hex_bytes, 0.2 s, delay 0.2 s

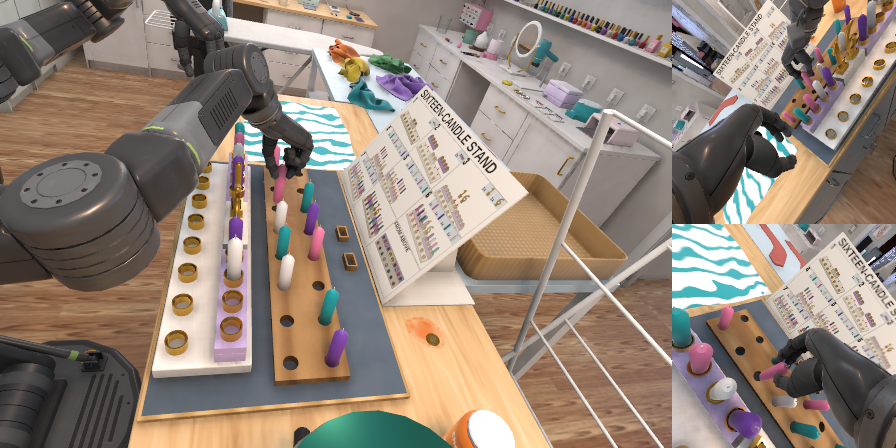R -27 388 619, 0 100 0, 82 0 57, 12, tips 14 33 124, 24 61 126, 7 59 125, -9 40 59, -21 40 54. L -223 291 777, 0 100 0, -97 0 26, 28, tips 15 -25 125, 24 -68 126, 6 -68 125, -10 -41 66, -21 -40 59. Base. Camera 508, 13 62 77, 98 -20 0

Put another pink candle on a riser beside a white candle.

69E6D06D6800800800FFF800800800800800800800800800800800800800800800800800800800800800B2F800800800800800800800800800800800800800800800800800800
